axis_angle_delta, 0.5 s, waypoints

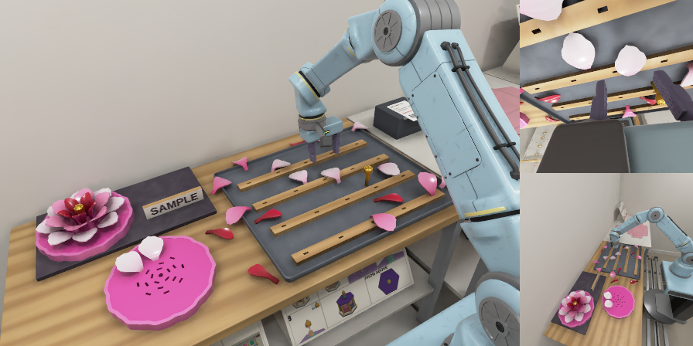R 634 -61 82, -10 -3 -99, -2 -100 3, 60. Base. Camera -27 386 615, 74 -32 -59, -45 -89 -8

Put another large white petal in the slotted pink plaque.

position: 0.0 -1.4 -1.6; rotation: -0.72 0.68 0.09 0.3
base: 0.0 0.1 0.0
